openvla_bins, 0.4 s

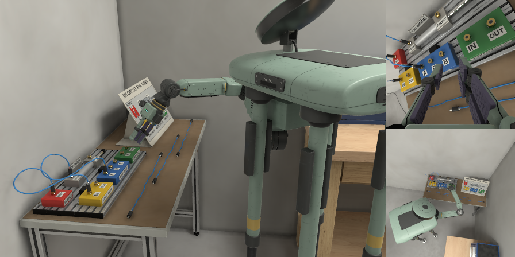R -236 35 1463, -58 81 9, 46 23 85, 28. Base. Camera 1462, -2 -94 -33

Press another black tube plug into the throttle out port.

165 123 151 107 179 105 59 128 128 128
